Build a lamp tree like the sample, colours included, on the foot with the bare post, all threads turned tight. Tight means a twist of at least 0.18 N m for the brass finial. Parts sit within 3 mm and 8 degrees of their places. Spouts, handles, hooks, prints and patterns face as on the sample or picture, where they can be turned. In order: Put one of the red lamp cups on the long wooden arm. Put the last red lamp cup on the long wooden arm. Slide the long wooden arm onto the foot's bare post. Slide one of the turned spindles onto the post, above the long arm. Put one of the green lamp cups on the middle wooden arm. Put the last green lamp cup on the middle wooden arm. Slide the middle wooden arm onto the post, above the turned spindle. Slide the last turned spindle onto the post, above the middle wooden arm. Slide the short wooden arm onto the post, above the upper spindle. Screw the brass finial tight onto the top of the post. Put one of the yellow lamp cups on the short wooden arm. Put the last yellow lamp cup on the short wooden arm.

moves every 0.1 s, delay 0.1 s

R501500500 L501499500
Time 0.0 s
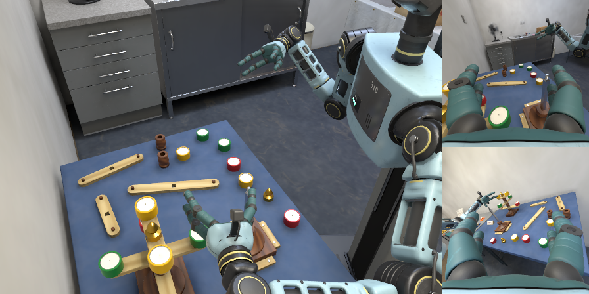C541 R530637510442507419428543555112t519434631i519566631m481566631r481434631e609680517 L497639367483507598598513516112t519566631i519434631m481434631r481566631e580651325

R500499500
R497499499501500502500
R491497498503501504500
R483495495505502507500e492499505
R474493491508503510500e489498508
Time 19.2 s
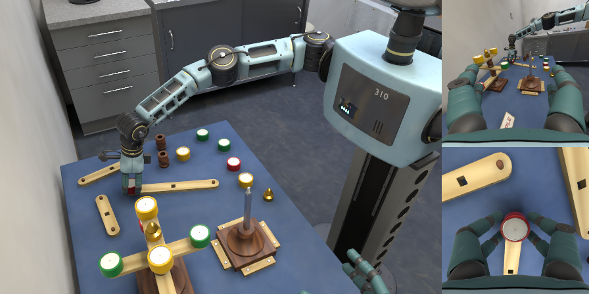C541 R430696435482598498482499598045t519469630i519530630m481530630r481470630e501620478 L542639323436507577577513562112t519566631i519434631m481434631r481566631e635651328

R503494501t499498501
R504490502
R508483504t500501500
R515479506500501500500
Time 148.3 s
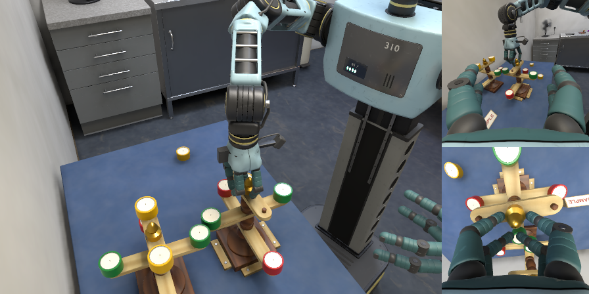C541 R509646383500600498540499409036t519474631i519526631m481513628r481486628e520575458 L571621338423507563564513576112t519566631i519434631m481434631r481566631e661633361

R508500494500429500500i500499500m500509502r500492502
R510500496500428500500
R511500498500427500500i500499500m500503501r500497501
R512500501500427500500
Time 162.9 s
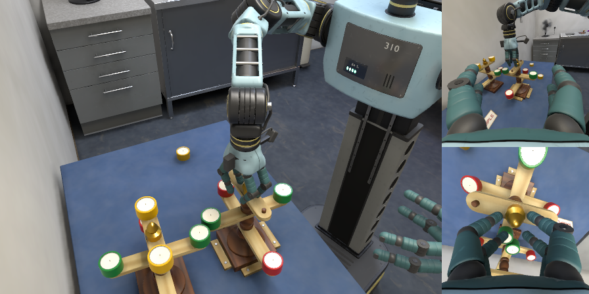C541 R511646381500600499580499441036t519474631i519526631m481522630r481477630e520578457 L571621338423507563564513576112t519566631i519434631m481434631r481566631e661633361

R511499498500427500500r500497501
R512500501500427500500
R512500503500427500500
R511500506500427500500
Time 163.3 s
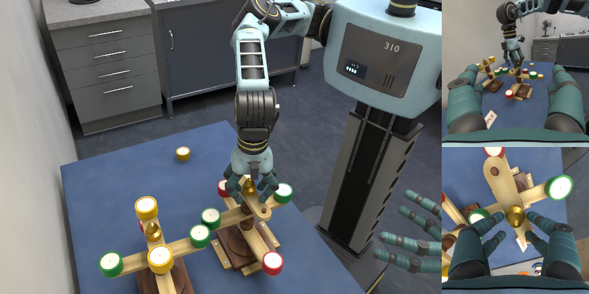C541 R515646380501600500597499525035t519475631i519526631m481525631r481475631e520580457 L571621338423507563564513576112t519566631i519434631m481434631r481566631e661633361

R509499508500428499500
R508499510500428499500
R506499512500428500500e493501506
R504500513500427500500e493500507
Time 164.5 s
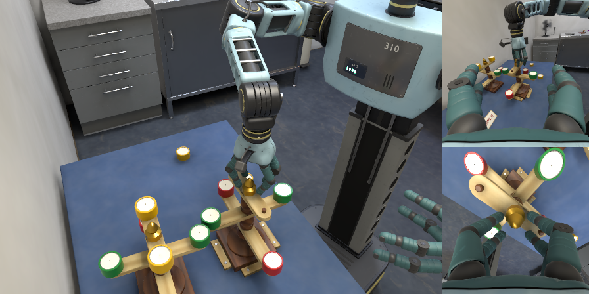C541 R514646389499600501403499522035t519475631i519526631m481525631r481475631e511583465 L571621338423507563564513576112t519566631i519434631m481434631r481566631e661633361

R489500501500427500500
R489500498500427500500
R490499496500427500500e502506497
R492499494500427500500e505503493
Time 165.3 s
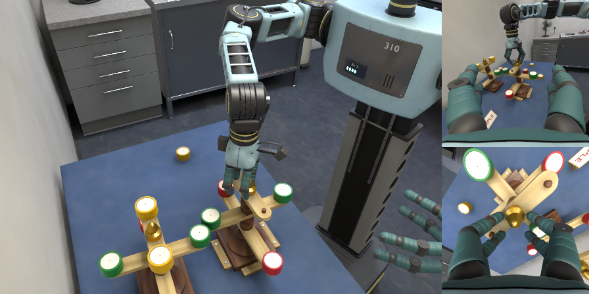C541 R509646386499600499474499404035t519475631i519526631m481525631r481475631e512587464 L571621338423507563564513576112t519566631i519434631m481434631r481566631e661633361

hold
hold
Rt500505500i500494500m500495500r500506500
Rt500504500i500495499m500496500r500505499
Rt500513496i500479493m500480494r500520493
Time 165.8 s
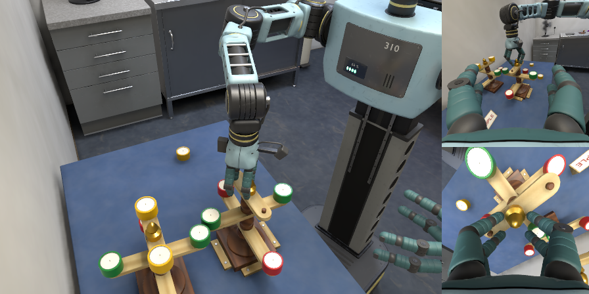C541 R509646386499600499474499403030t519477631i519523631m481523631r481477631e512587463 L571621338423507563564513576112t519566631i519434631m481434631r481566631e661633361

R500499503499504500500t500499500i500499500m500496500r500505500
R502499506499524500500m500497501r500502501
R504499509500546500500m500501503r500498503
R506499510500562500500t500513496i500480493m500485494r500514494
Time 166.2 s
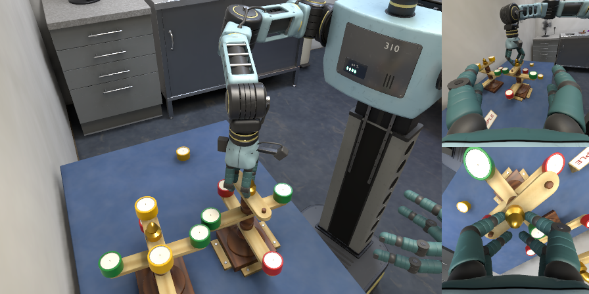C541 R509646387499600499460498408029t519477631i519522631m481515630r481485630e511586465 L571621338423507564564513576112t519566631i519434631m481434631r481566631e661633361

R508499509500568500500t500525489i500463480m500468480r500532481
R509499507500569500500t500532483i500454468m500461469r500539470
R511498506500570500500t500530484i500455469m500470476r500530476
R511498503500570500500t500531484i500455469m500470476r500531476e505491497
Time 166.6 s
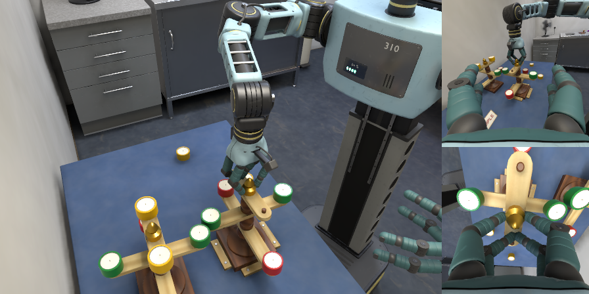C541 R512646389498600500406498466023t519480630i519520631m481504626r481495626e511585466 L570621338423507564564513576112t519566631i519434631m481434631r481566631e661633361

R511498501500570500500e506492495
R511498499499569500500
R510498497499569500500
R508498495499569500500
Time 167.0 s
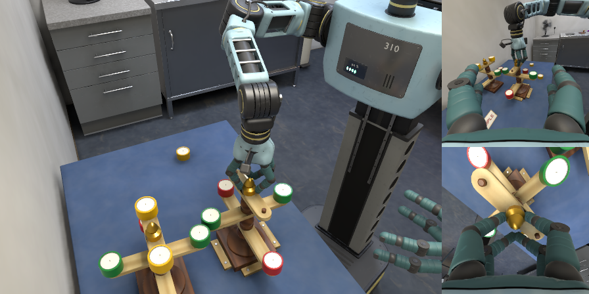C541 R516646389499600502412498548023t519480630i519520631m481504626r481495626e513582464 L571621338423507563564513576112t519566631i519434631m481434631r481566631e661633361

R507497493500570500500
R505497492500570500500
R503497491500570500500
R500498491499569501500
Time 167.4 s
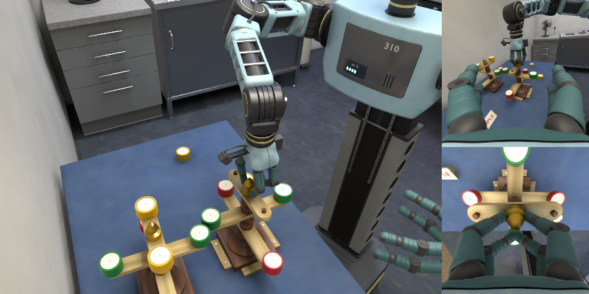C541 R518646386501600502478498598023t519480630i519520631m481504626r481495626e516582461 L570621338423507563564513576112t519566631i519434631m481434631r481566631e661633361

R499498491499567501500e512495489
R498497493500558501500e511496491
R497497495500547501500
R496497497500539501500
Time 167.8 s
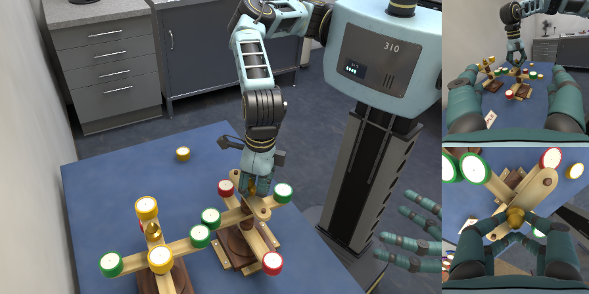C541 R517646382502600501553498585023t519480630i519520631m481504626r481495626e519581458 L571621338423507563564513576112t519566631i519434631m481434631r481566631e661633361

R496497498500536501500
R496498498499535500500
R496498499499535500500
R495497499500535501500
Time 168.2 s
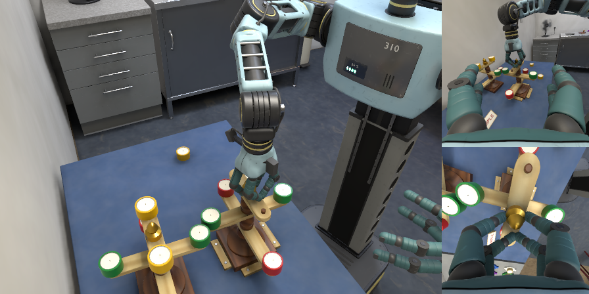C541 R516647381502600500584498554023t519480630i519520631m481504626r481495626e520580457 L571621338423507563564513576112t519566631i519434631m481434631r481566631e661633361

R495498500500536501500
R495498500500536500500
R495498501500535500500
R494498502500535500500
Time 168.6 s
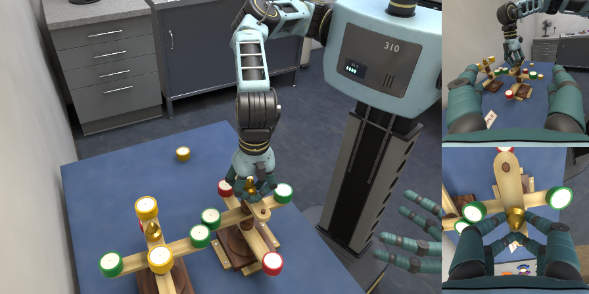C541 R514646380502600499599498513023t518480630i519520631m481504626r481495626e520580457 L571621338423507563564513576112t519566631i519434631m481434631r481566631e661633361

R494498502500535501500
R494498503500536500500
R495498503500536500500
R495498504500536500500
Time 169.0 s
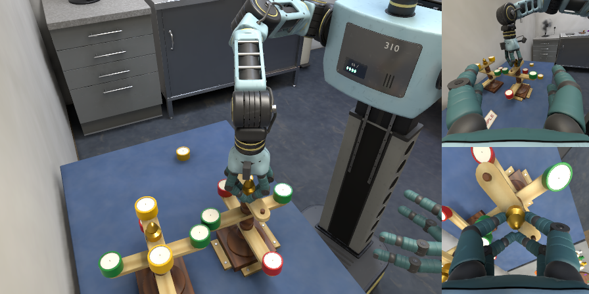C541 R512646380501600498596498471023t518480630i519520631m481504626r481495626e520579457 L571621338423507563564513576112t519566631i519434631m481434631r481566631e661633361

R495498505501536500500
R495498505501536500500
R496498505500535500500
R501499502500499500500
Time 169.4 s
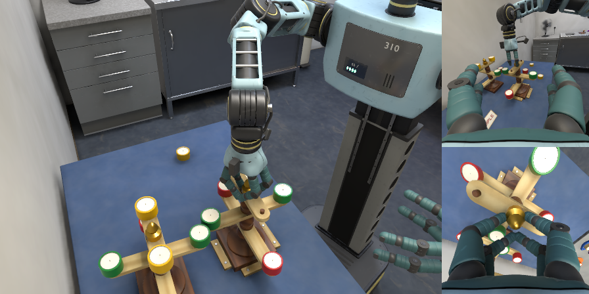C541 R510646381501600499575498434023t518480630i519520631m481504626r481495626e520578458 L571621338423507563564513576112t519566631i519434631m481434631r481566631e661633361

hold
hold
hold
hold
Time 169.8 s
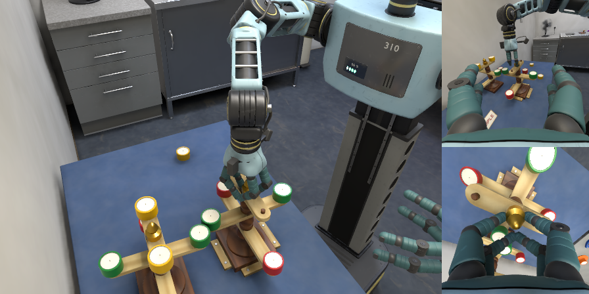C541 R510647381501600499579498438023t519480630i519520631m481504626r481495626e520579458 L570621338423507563564513576112t519566631i519434631m481434631r481566631e661633361

Rt500527487i499458472m500472479r500528479
Rt500513495i500478491m500486492r500514492
Rt500499500i500501500m500501500r500499500
Rt500498500i500503500m500502500r500497500
Rt500496500i500504500m500504500r500496500
R500499502t500487501i500512500m500519503r500481503
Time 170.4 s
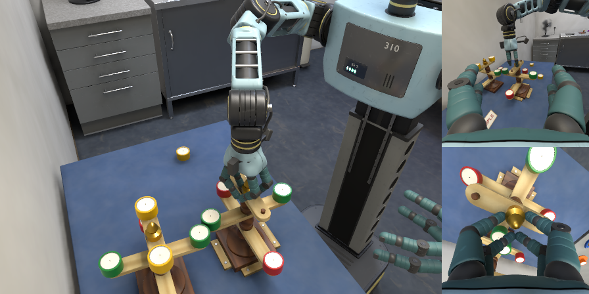C541 R510646381501600499579498438030t519477630i519523631m481507627r481492627e520579457 L571621338423507563564513576112t519566631i519434631m481434631r481566631e661633361

Rt500485501i500512500m500522504r500479504
R500499502t500491501i500508500m500520503r500480503
R502496504t500499500m500513502r500488502
R504492507r500493501
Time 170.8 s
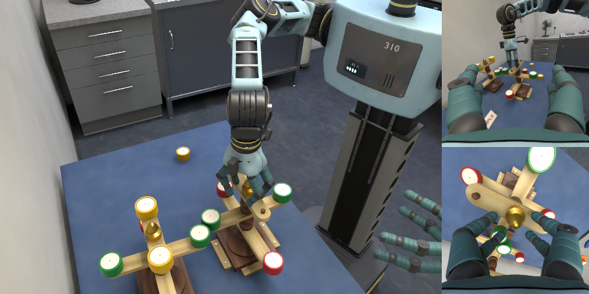C541 R510646381501600499579498438052t519465631i519533631m481529630r481471630e520578458 L571621338423507563564513576112t519566631i519434631m481434631r481566631e661633361

R505489510
R506487511500499500500m500502500
R506486512500495500500
R505486512501490499500m500501500r500499500
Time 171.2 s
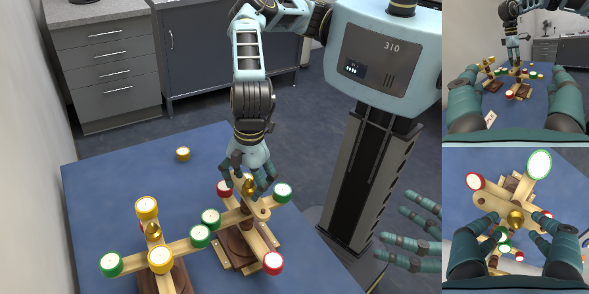C541 R512642384501600499580498440050t519466631i519533631m481532631r481468631e518574461 L571621338423507564564513576112t519566631i519434631m481434631r481566631e661633361

R505487512501484499500
R504488513502480499500
R505489514502478499500
R505490515502477499500
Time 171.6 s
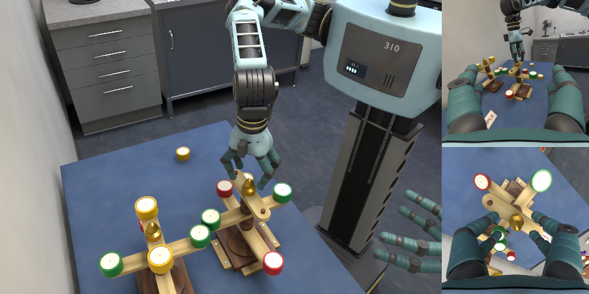C541 R514638388502600501591499459050t519466631i519533631m481532631r481467631e517572464 L571621338423507564564513576112t519566631i519434631m481434631r481566631e661633361

R505491516502477499500
R505492516502477499500
R504493517503477500500
R503494517503477500500
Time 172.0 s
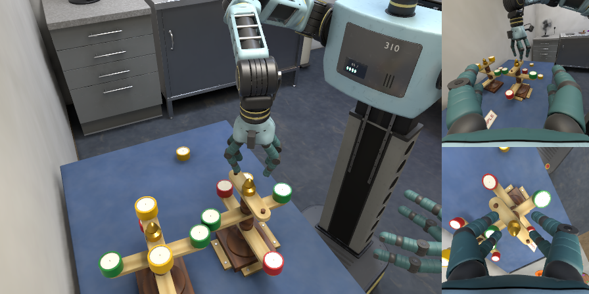C541 R516635393502600504599498486050t519466631i519533631m481533631r481467631e515570468 L571621338423507564564513576112t519566631i519434631m481434631r481566631e661633361

R503496517502477500500
R503498518502477500500
R503500518502477500500
R502501519503477500500
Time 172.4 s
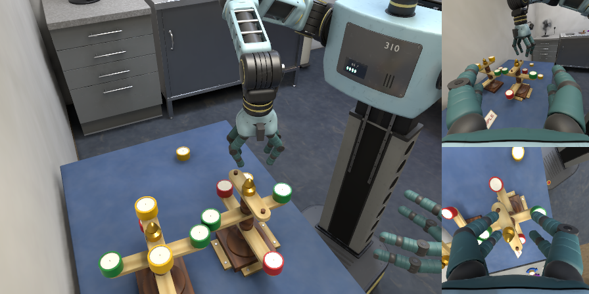C541 R517634399500600507599499514050t519466631i519533631m481533631r481467631e512569472 L571621338423507564564513576112t519566631i519434631m481434631r481566631e661633361

R502502518503477500500
R502504518502477501500
R502505517502477501500e496498509
R502506517502477501500
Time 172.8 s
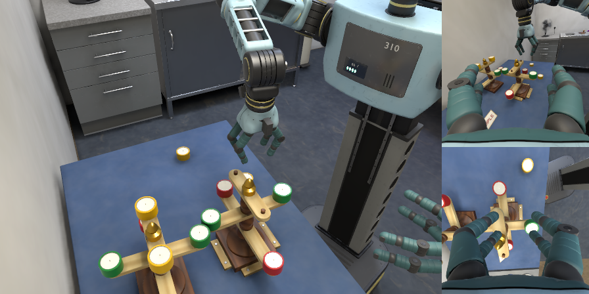C541 R517636405497600509591499541050t519466631i519533631m481533631r481467631e510569475 L571621338423507564564513576112t519566631i519434631m481434631r481566631e661633361

R501507517502477501500
R501508517502477501500
R501509516502477501500
R501510515502477502500
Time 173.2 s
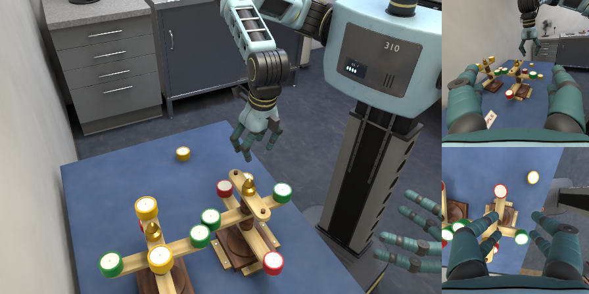C541 R518638410493599510576499565050t519466631i519533631m481533631r481467631e509569479 L571621338423507564564513576112t519566631i519434631m481434631r481566631e661633361

R501510515501477502500
R501511515501477502500
R500511515501477501500
R500511514501477502500
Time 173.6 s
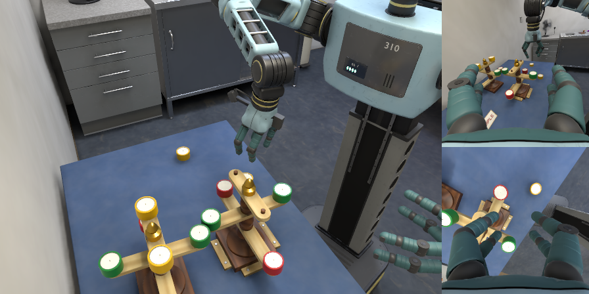C541 R518642415488599509554499584050t519466631i519533631m481533631r481467631e507570483 L571621338423507564564513576112t519566631i519434631m481434631r481566631e661633361

R500511513501477502500
R500512513501477502500
R500512513501477502500e496501509
R500512513501477502500
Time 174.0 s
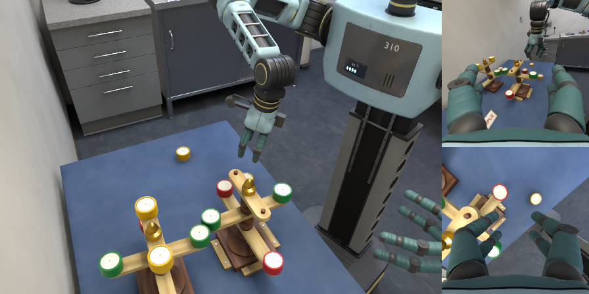C541 R518647419484598506528499596050t519466631i519533631m481533631r481467631e505571486 L571621338423507564564513576112t519566631i519434631m481434631r481566631e661633361

R500512513500477502500
R500513513500477502500
R500513513500477502500
R500514512500477502500
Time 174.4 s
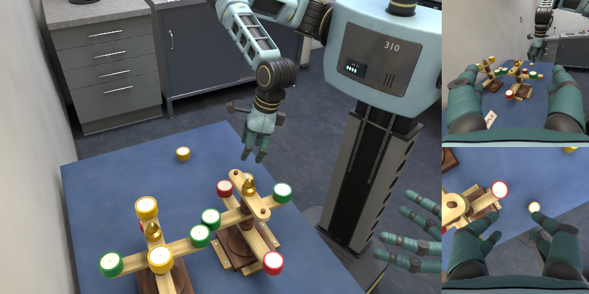C541 R518651423480598501500499600050t519466631i519533631m481533631r481467631e503572490 L571621338423507564564513576112t519566631i519434631m481434631r481566631e661632361

R500514512500477502500
R500514511499477502500
R500514512499478502500
R500514512499477502500
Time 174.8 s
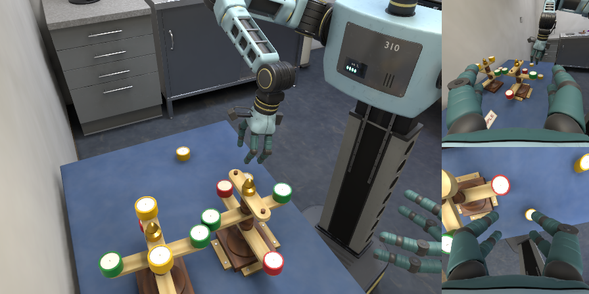C541 R518656426478597494472499596050t519466631i519533631m481533631r481467631e501574495 L571621338423507564564513576112t519566631i519434631m481434631r481566631e661632361

R499513512499477502500e497504514
R499514511499477502500
R499514510499477502500
R499514510498477501500
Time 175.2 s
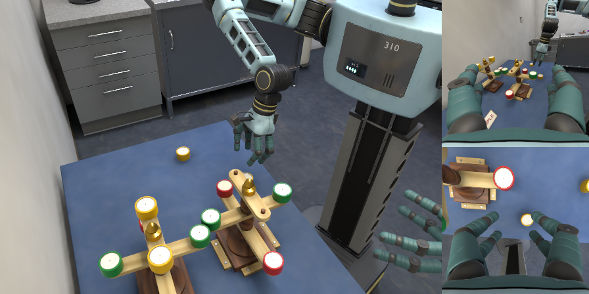C541 R517661430478597487446499584050t519466631i519533631m481533631r481467631e500576500 L571621338423507564564513576112t519566631i519434631m481434631r481566631e661633361

R499514511498477501500
R499514511498477501500e495517522
R500515511498477502500e495522522
R500515510498477501500e495526525
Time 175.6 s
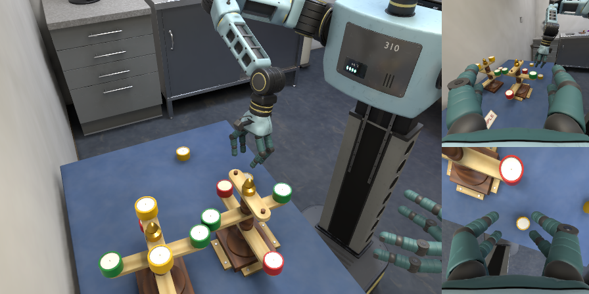C541 R517667433482596479424500566050t519466631i519533631m481533631r481467631e499581507 L571621338423507564564513576112t519566631i519434631m481434631r481566631e661633361

R499514510498477501500e497524526
R499514510498479501500e499523524
R499510507499485501500e499516518
hold
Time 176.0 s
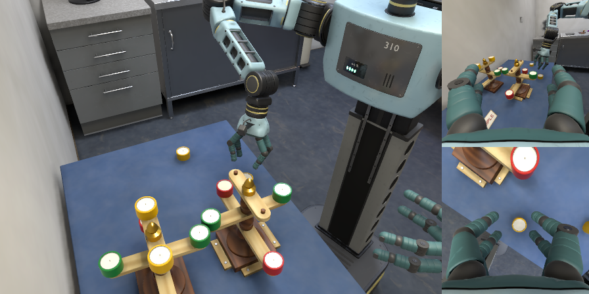C541 R517672436487595473410500544050t519466631i519533631m481533631r481467631e498589516 L571621339423507564564513576112t519566631i519434631m481434631r481566631e661633361

hold
hold
hold
R501499501
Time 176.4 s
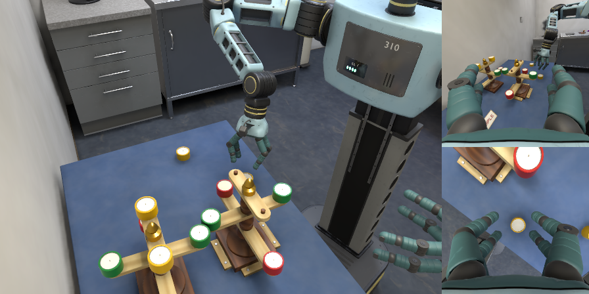C541 R517672436487595473410500543050t519466631i519533631m481533631r481467631e498590516 L571621338423507563564513576112t519566631i519434631m481434631r481566631e661632361

hold
R500502503499496500500
R500508505498488500500
R499512508498481500500e503513516
R499515509498478501500e503515518
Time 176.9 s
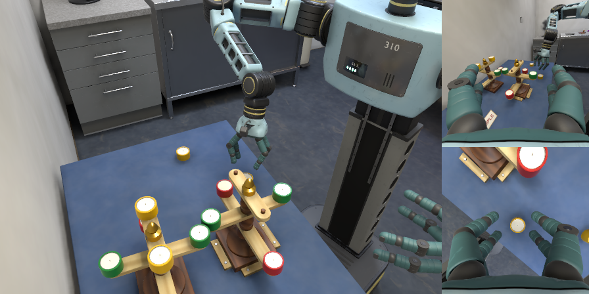C541 R517674437490595470405500532050t519466631i519533631m481533631r481467631e498591519 L571621338423507563564513576112t519566631i519434631m481434631r481566631e661632361

R499515510498477501500e504516518
R499515509497477500500e504514518
R499515509498477500500
R499515509498477500500
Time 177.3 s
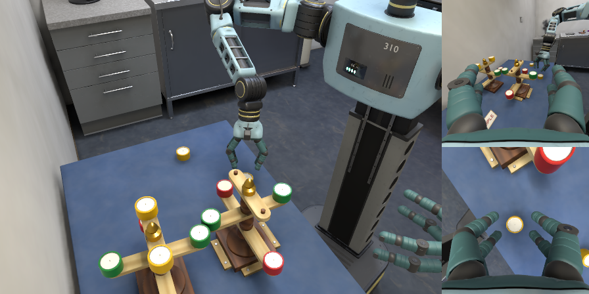C541 R517679439499594466400500504050t519466631i519533631m481533631r481467631e500596526 L571621338423507563564513576112t519566631i519434631m481434631r481566631e661633361

R499515509498477500500
R499515509497477499500e504509510
R499514509498478499500e503509509
R500514510498481500500
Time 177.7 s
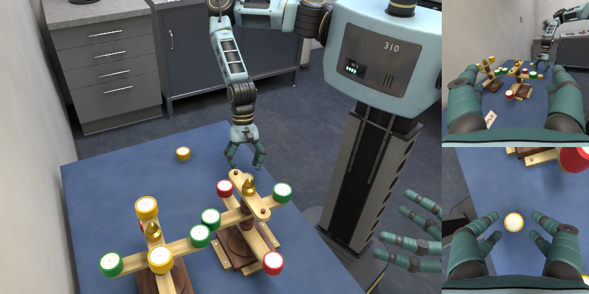C541 R516685442509593465403500477050t519466631i519533631m481533631r481467631e501599529 L571621338423507563564513576112t519566631i519434631m481434631r481566631e661633361

R500512508499487500500
R500507505499493500500
hold
hold
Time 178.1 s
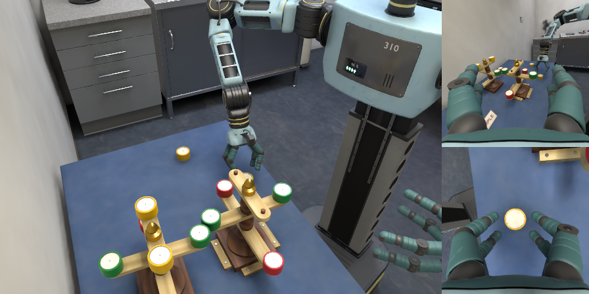C541 R516688444513593465406500465050t519466631i519533631m481533631r481467631e502600530 L570621339423507563564513576112t519566631i519434631m481434631r481566631e661633361

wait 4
R501500500
hold
hold
hold
R501505500
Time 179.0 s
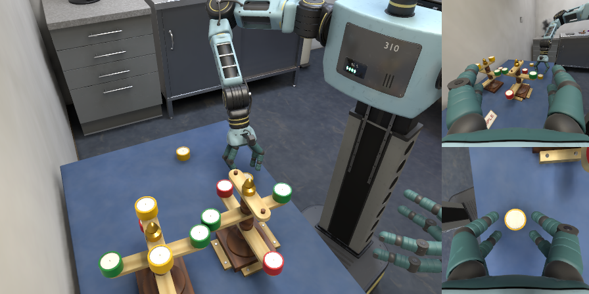C541 R516688444513593465406500465050t519466631i519533631m481533631r481467631e501600530 L570621339423507563564513576112t519566631i519434631m481434631r481566631e661633361

R502510499
R502515498
R502516497
R502516498
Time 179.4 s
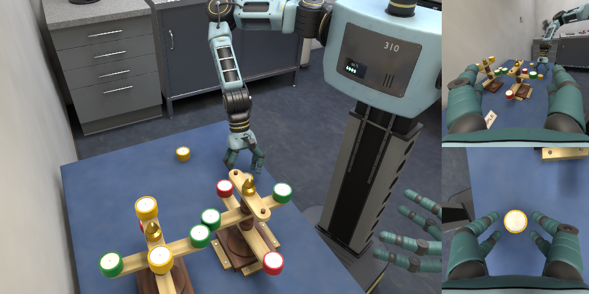C541 R517692443513593465406500465050t519466631i519533631m481533631r481467631e501602527 L570621339423507563564513576112t519566631i519434631m481434631r481566631e661633361

R502515498
R502512499
R501509499
hold
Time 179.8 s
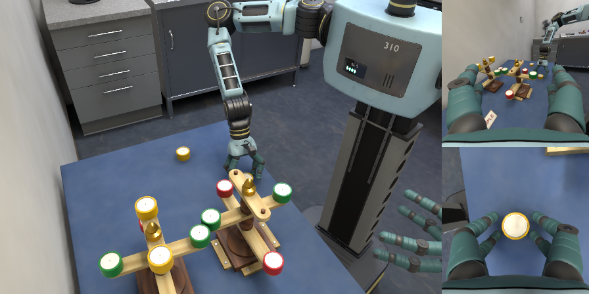C541 R517697442513593465406500465050t519466631i519533631m481533631r481467631e500604524 L570621339423507563564513576112t519566631i519434631m481434631r481566631e661633361

hold
hold
Rt499506500i500494500m500494500r500506500
Rt499512500i500488500m500488500r500512500
Rt500512500i500488500m500488500r500512500
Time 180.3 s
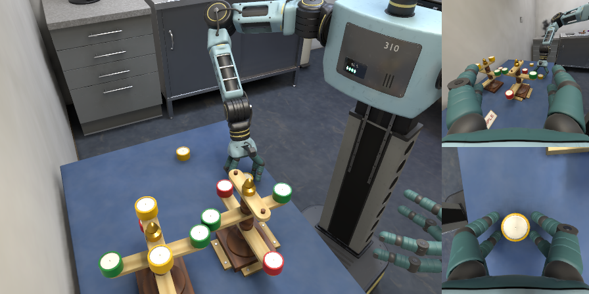C541 R517698442513593465406500465041t518472631i519529631m481528631r481472631e500604524 L571621339423507563564513576112t519566631i519434631m481434631r481566631e661633361

Rt500503500i500495499m500495499r500505499
Rt500511496i500481493m500481493r500519493
Rt500522491i500467484m500467484r500533484
Rt500528487i500460477m500460477r500541477
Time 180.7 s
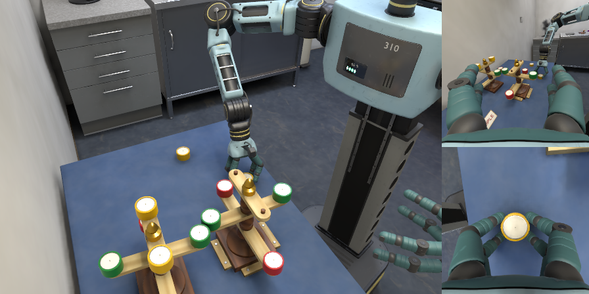C541 R517698442513593465406500465027t519478630i519522630m481521630r481478630e500604524 L570621339423507563564513576112t519566631i519434631m481434631r481566631e661633361

R500495501i500461477m500460476r500540476
R501489500i500460476r500540475
R501480498t499526487i500459475m500459474r500541474
R501472494t499527487
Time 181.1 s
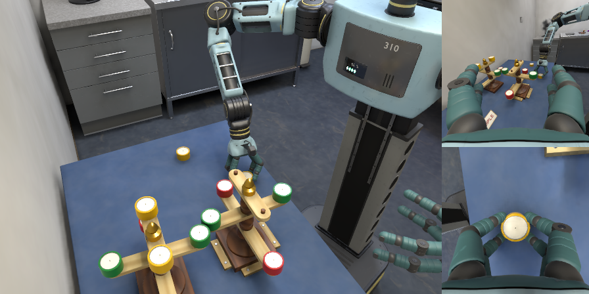C541 R517695442513593465406500465025t519479629i519521630m481521630r481479630e500603525 L570621339423507563564513576112t519566631i519434631m481434631r481566631e661633361

R501461489501500500500i500458474m500458473r500542473
R501453484i500458473e497481495
R501447480
R502445476501500501500
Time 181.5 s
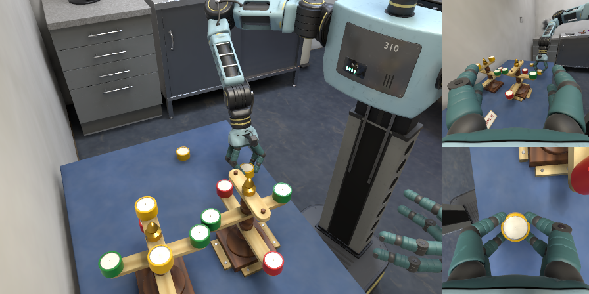C541 R517679437513593466406500465025t519480629i519521630m481521630r481479630e500597525 L570621339423507563564513576112t519566631i519434631m481434631r481566631e661633361

R503444473502500501500
R502445471
R502446469502500500500
R502448467
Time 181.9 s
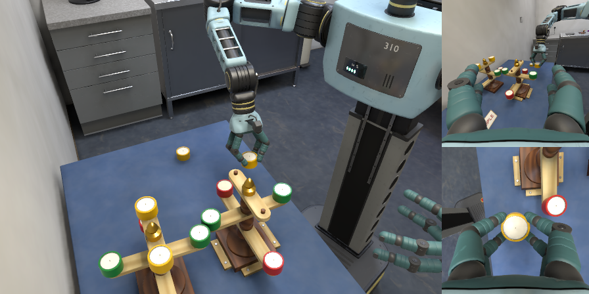C541 R518660426512594468406500466025t519480629i519521630m481521630r481479630e498590518 L570621338423507563564513576112t519566631i519434631m481434631r481566631e661633361

R503449465501500500500e500475465
R503450463501500501500e502475462
R503452460
R503455457501500501500
